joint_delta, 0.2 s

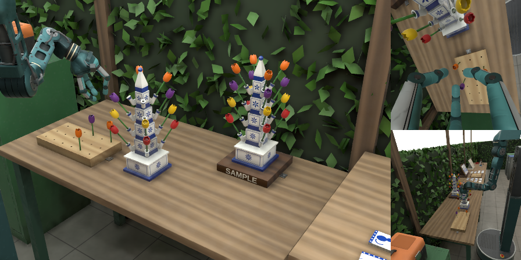R joints -34 3 105 -55 -91 -107, 438 82 256, 23 -18 -96, -63 72 -29, 36, tips 0 -26 152, 22 13 153, -23 13 152. Torso joints 834. Base. Camera -505 -1069 836, 71 54 -45, 60 -80 -1

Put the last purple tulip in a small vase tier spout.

R503558375582575483499t500500500i500500500m500500500 B500500500
